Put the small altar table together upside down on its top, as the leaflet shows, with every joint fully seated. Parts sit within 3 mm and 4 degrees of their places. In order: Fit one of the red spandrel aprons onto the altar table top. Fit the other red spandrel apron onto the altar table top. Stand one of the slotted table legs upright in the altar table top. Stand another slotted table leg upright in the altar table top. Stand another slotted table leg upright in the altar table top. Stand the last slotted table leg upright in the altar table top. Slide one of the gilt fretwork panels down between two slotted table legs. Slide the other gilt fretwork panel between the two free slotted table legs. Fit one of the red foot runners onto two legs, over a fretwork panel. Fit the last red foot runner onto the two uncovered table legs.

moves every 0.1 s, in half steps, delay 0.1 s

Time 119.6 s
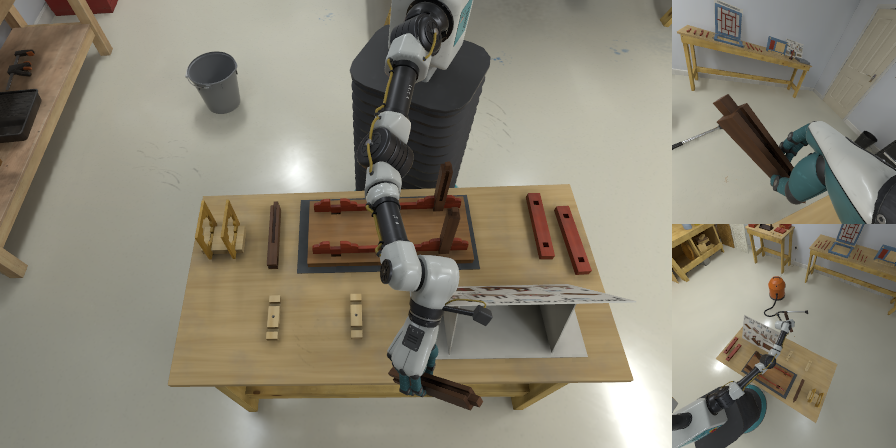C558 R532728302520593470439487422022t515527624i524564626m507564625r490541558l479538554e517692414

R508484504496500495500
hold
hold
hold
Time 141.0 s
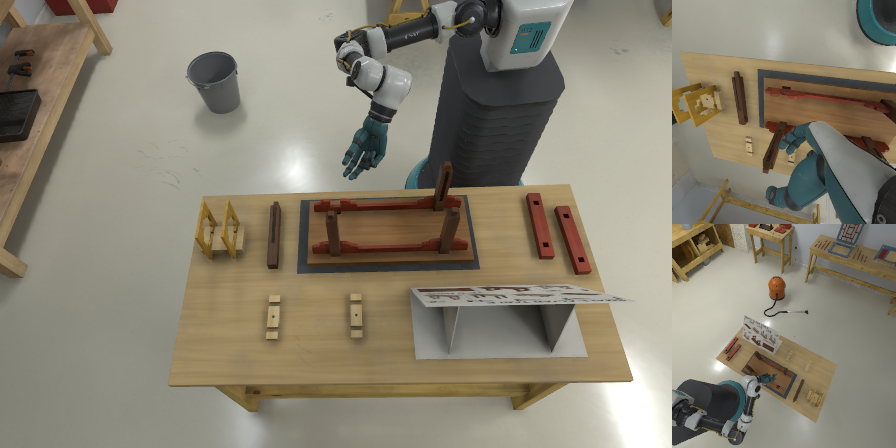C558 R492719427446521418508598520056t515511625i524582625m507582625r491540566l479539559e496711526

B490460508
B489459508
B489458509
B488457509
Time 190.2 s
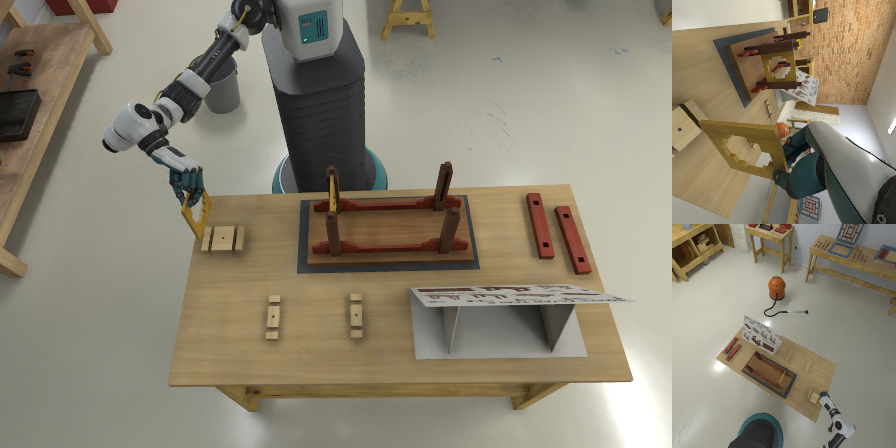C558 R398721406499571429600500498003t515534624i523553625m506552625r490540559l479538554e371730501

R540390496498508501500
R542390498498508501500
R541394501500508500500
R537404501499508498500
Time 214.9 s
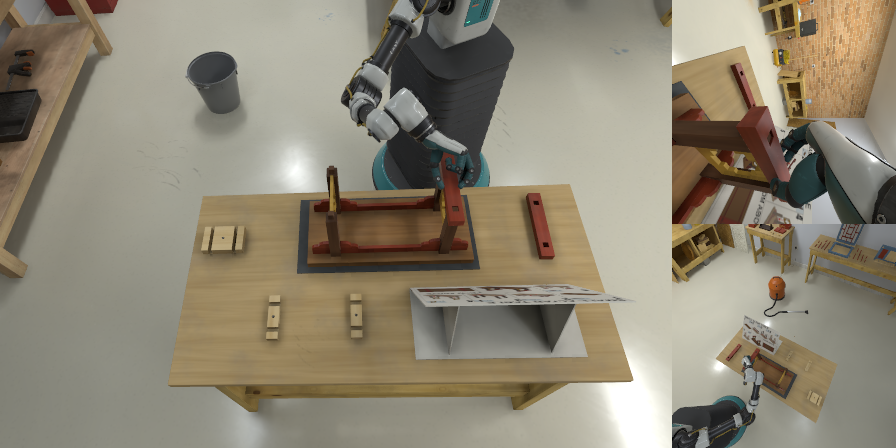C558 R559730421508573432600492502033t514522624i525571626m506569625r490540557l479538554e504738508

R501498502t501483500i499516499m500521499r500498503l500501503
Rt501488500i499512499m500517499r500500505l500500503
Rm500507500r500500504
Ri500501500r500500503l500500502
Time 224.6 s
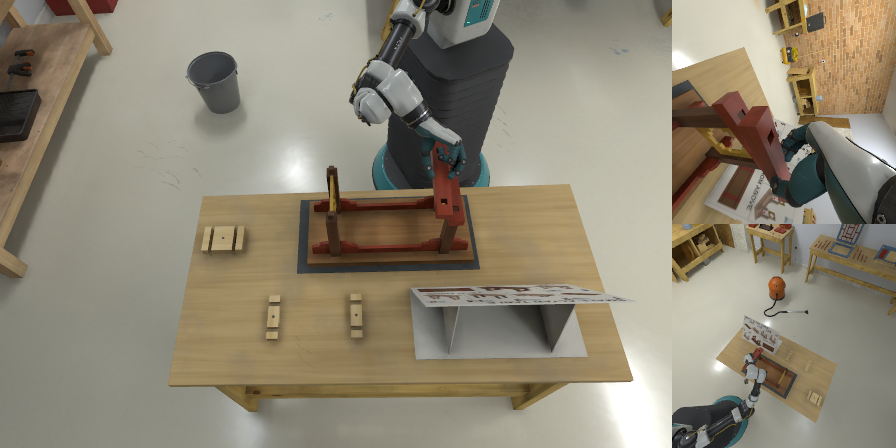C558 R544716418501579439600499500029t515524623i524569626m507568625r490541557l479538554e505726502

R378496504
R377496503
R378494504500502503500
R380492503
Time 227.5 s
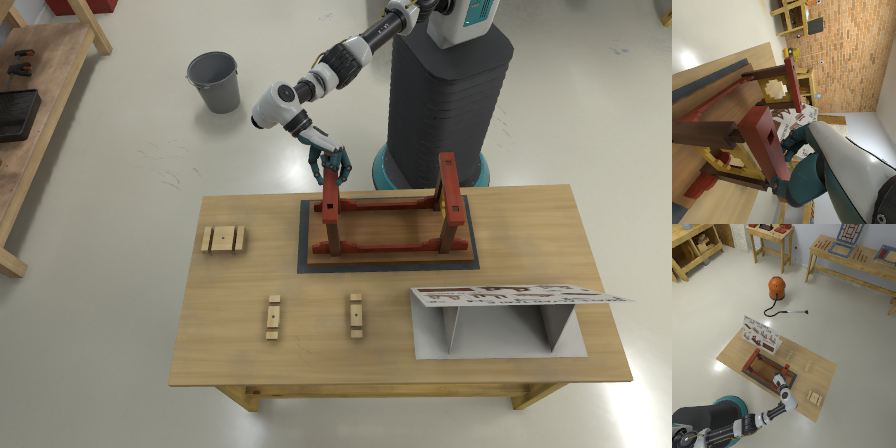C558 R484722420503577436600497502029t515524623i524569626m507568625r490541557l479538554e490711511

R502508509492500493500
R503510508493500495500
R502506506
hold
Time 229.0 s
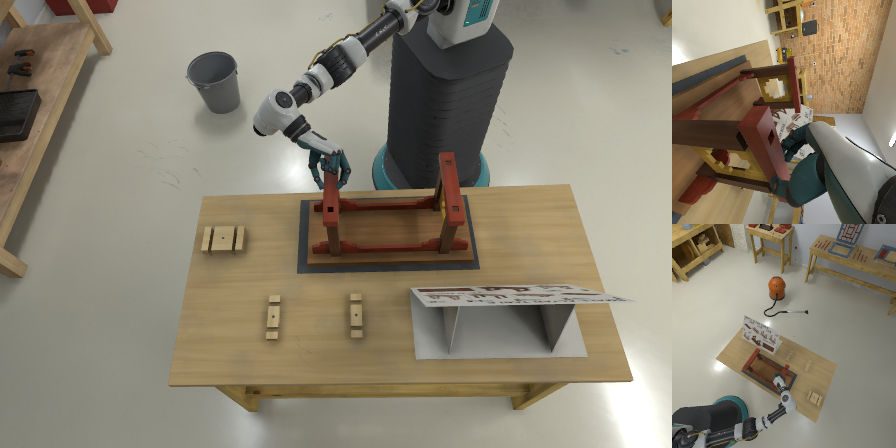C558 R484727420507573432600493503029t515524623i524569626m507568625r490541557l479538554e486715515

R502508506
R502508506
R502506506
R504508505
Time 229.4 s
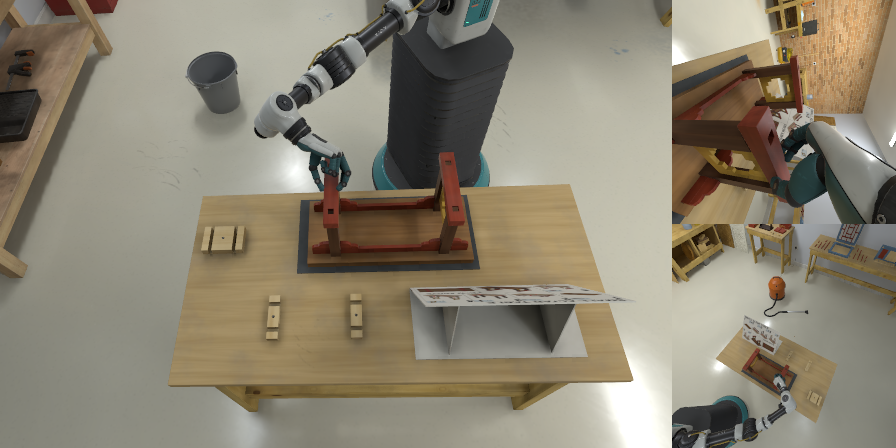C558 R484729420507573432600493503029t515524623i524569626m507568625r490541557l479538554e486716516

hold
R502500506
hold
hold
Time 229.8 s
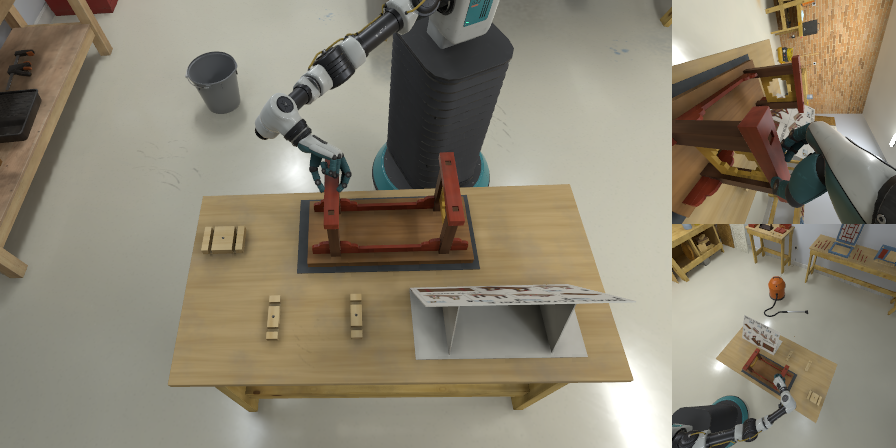C558 R484730420507572431600493502029t514524623i524570626m507568625r490541557l479538554e485717517

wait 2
Rt502511498i499493499m500496499
Rt501500500i500499500m500499500
Rt500498500i500502500m500502500
Rt500496500i500504500m500504500
Rt500490500i500511499m500512500r500500502l500500501
Rt501487501i500512500m500516500r500500504l500500503
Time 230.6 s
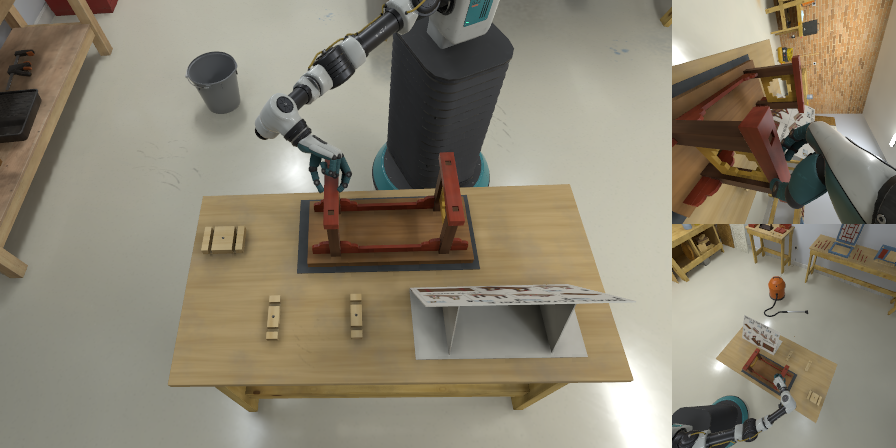C558 R484730420507573432600493502036t514521624i524573626m507571625r490541557l479538554e485717517

Rt501492501i500508500m500511500r500499503
R504496505m500504500r500501504l501501503
Rm500499500r500500504l500501503
Rl500500501
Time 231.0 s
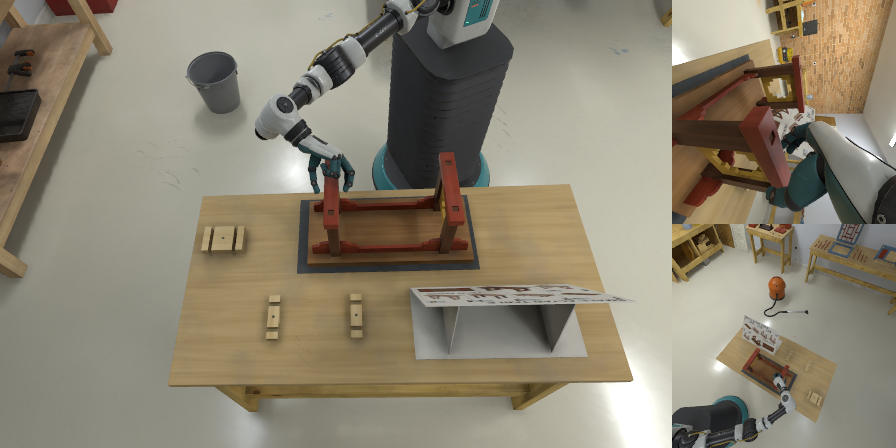C558 R484731420507573432600493502057t515511625i524583626m507583625r490541563l479539558e485717517

Rl500500501
Rr500500502
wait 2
R500484510
R501464517
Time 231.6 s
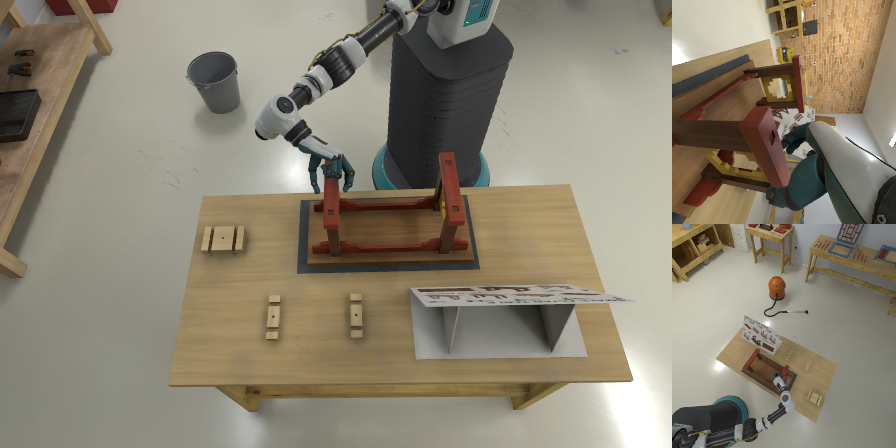C558 R484730420507573432600493503056t515511625i524583626m507583625r490541566l479539559e485717517

R498442530499500506500
R494432538500498513500
R492430545497496522500
R494430551498494530500
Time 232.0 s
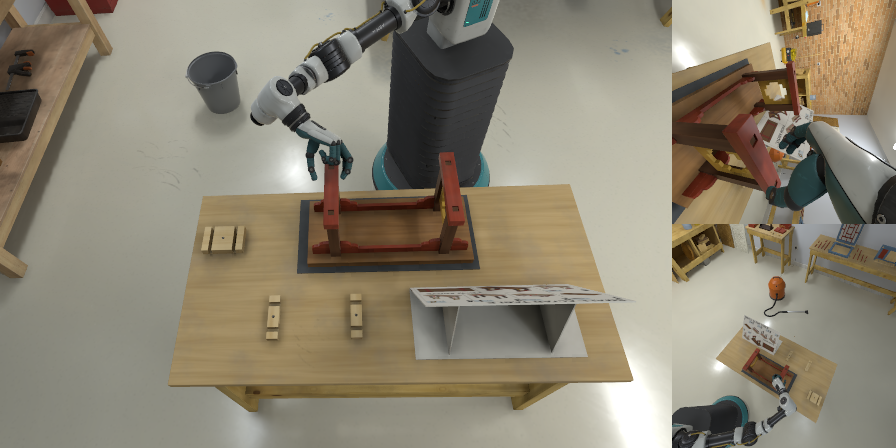C558 R482720425504573432600498503056t515511625i524583626m507583625r490541566l479539559e482713520

R500436551499492537500
R504444548500490538500
R512458541503488539500
R520464538503488539500
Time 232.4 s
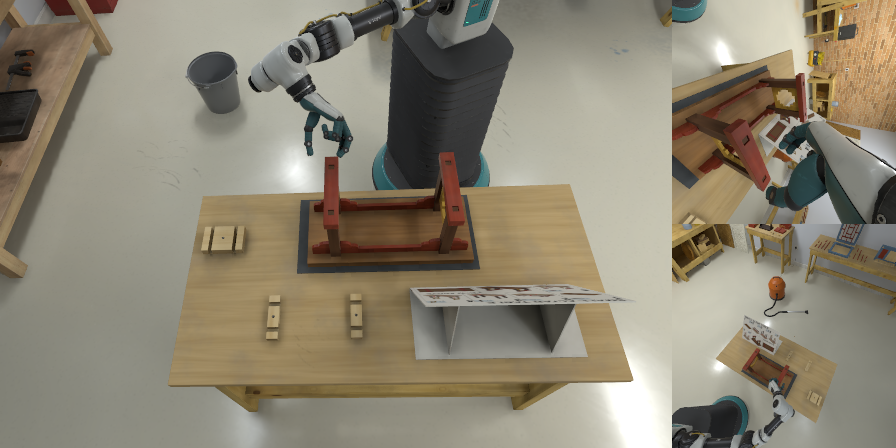C558 R481709433490571431597522509056t515511625i524583626m507583625r490541566l479539559e477703527

R524468537504488538500
R528470536504486538500
R530476535506486536500
R533482532506486533500
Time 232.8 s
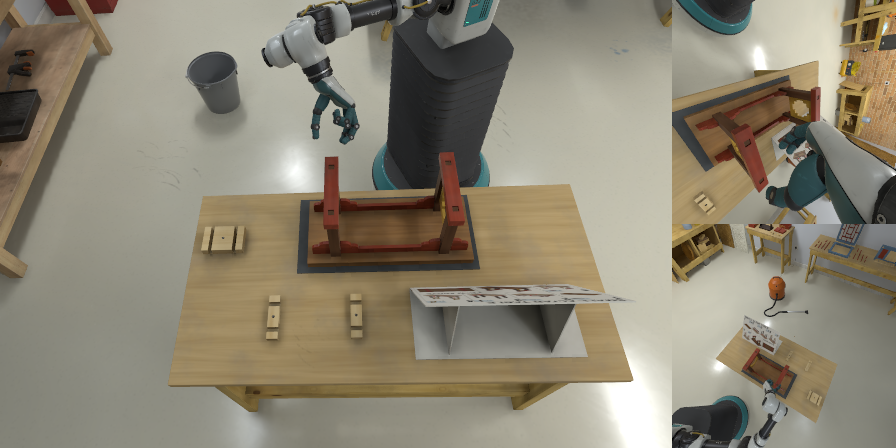C558 R486703440476568431585549519056t515511625i524583626m507583625r490541566l479539559e474691533

R532488528508488529500
R529490523507488525500
R524492517505490519500
R518494514503492513500
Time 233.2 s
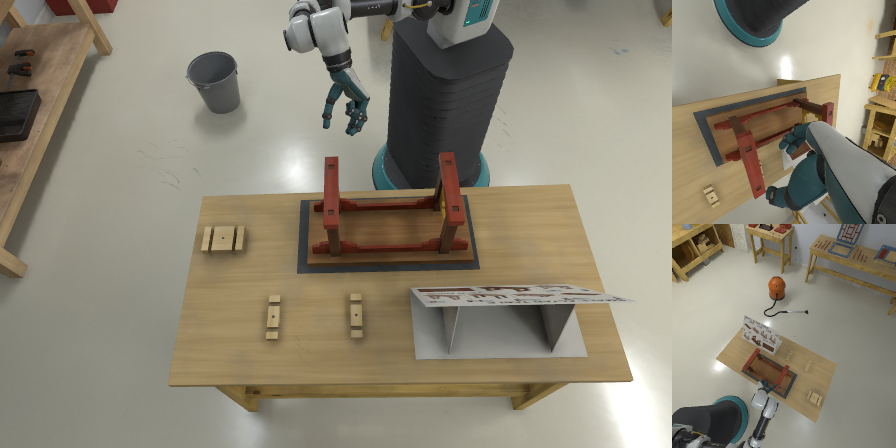C558 R491701445469566432573562527056t515511625i524583626m507583625r490541566l479539559e475683536

R513496510502496509500
hold
R502496503501500502500
hold
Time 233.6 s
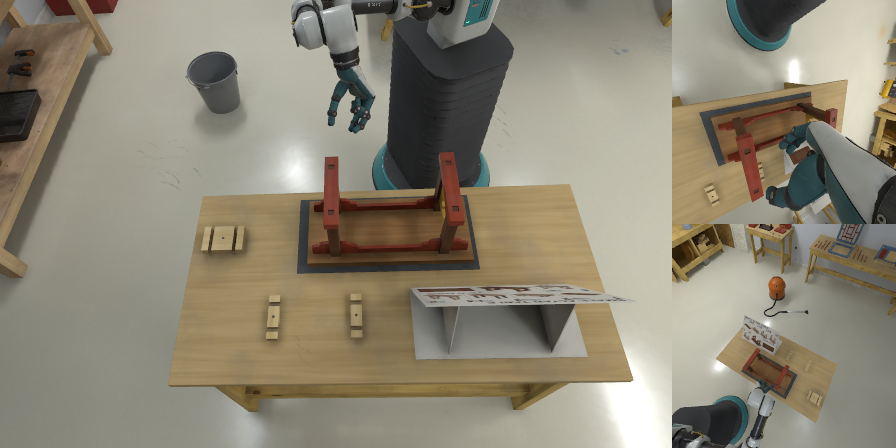C558 R493701446468566432570565529056t515511625i524583626m507583625r490541566l479539559e475681536

hold
hold
hold
hold
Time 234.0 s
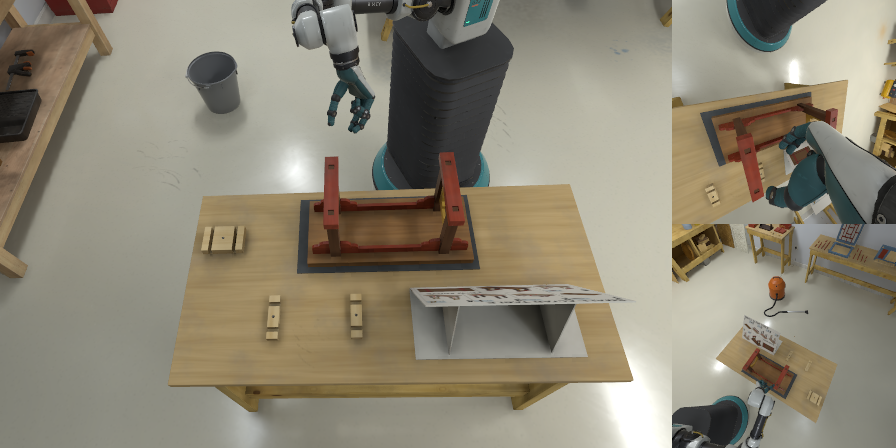C558 R493701446467566432570565529056t515511625i524583626m507583625r490541566l479539559e475681536

hold
hold
hold
hold
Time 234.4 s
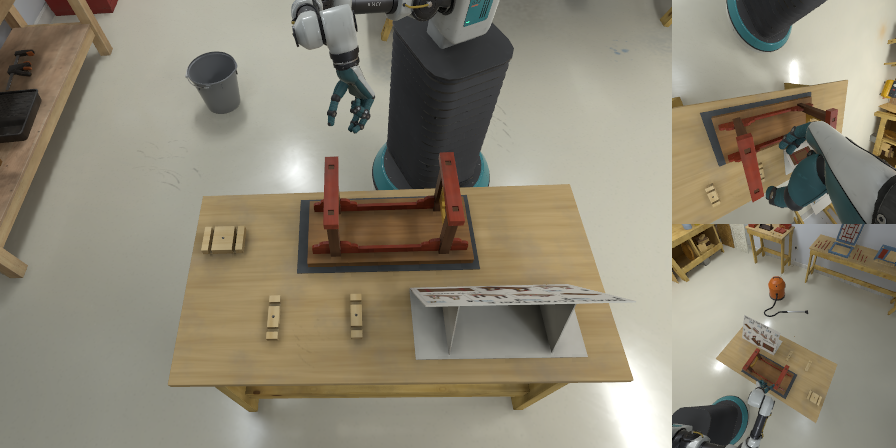C558 R493701446468566432570565529056t515511625i524583626m507583625r490541566l479539559e475681536

hold
hold
hold
hold
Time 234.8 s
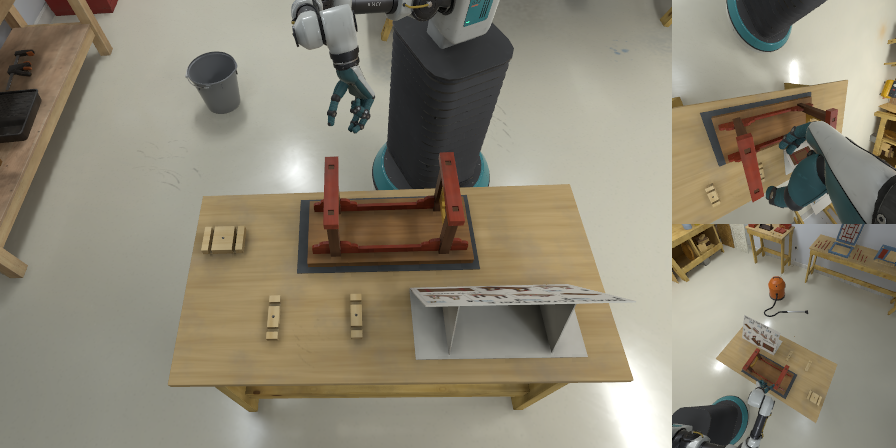C558 R493701446468566432570565529056t515511625i524583626m507583625r490541566l479539559e475681536

done
